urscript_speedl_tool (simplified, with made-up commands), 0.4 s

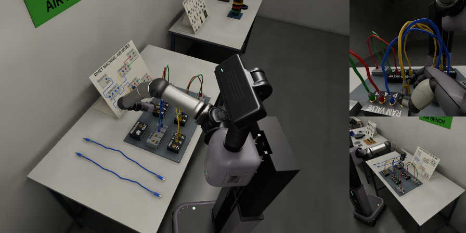R -63 1002 949, 47 55 70, 83 0 -55, 3, tips 15 27 90, 16 47 91, 5 38 52, -9 37 47. Base. Camera 1118, 3 76 65, 100 -4 0

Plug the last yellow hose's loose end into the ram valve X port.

speedl(in_tool([-0.013, 0.001, 0.008, 0.00, 0.00, 0.00]), a=5)
rq_move(255)
set_thumb([-0.002, -0.011, 0.007])
set_index([-0.001, 0.010, 0.008])
set_middle([0.000, 0.000, 0.000])
set_ring([0.000, 0.000, 0.000])
set_base([0.000, 0.000, 0.000])
